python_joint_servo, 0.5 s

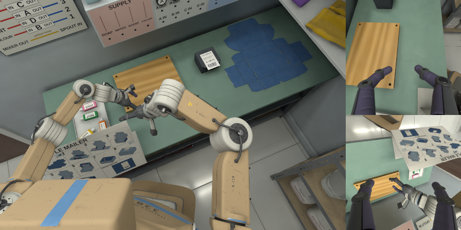R joints 92 3 -71 81 -81 -2 56, 416 47 364, 11 45 -89, -39 84 38, 126, tips 0 -74 146, 0 74 147. L joints 61 15 -47 55 -67 -28 140, 561 122 189, 33 -39 -86, -79 -61 -2, 50, tips 0 33 147, 0 -33 146. Torso joints 602. Base. Camera 124 -166 1173, 36 10 -93, 16 -99 -4
right.servo_j([1.608, 0.055, -1.246, 1.413, -1.416, -0.032, 0.974])
right.gripper.move(0.126)
right.move_thumb(0.000, -0.074, 0.146)
right.move_index(0.000, 0.074, 0.147)
left.servo_j([1.058, 0.264, -0.823, 0.960, -1.164, -0.488, 2.443])
left.gripper.move(0.050)
left.move_thumb(0.000, 0.033, 0.147)
left.move_index(0.000, -0.033, 0.146)
torso.move(0.602)
base.move(0.000, 0.000, 0.000)

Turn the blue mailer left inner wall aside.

right.servo_j([1.188, 0.091, -1.072, 1.188, -1.381, -0.503, 0.428])
left.servo_j([1.053, 0.263, -0.814, 0.961, -1.167, -0.495, 2.439])
left.move_thumb(0.000, 0.034, 0.146)
